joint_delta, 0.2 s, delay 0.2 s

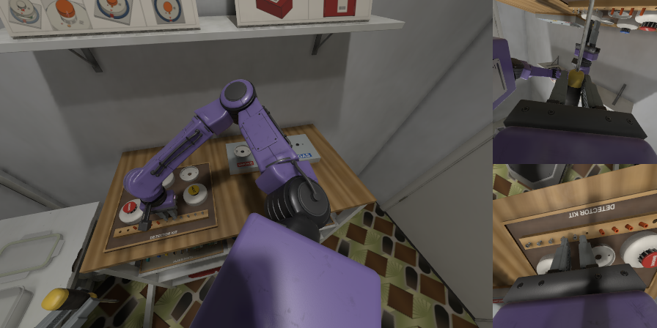R joints 113 43 53 114 -61 -76 135, 447 -164 74, 0 0 -100, 76 65 0, 20. L joints 79 74 76 122 14 -47 -103, 396 81 194, 0 -100 -6, 100 0 0, 29. Torso joints 803. Base. Head -62 49. Camera 86 -69 646, 30 -58 -76, -89 -46 0

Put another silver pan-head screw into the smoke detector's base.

R471495497489469520498500 L500500500500500500499471 B500500500
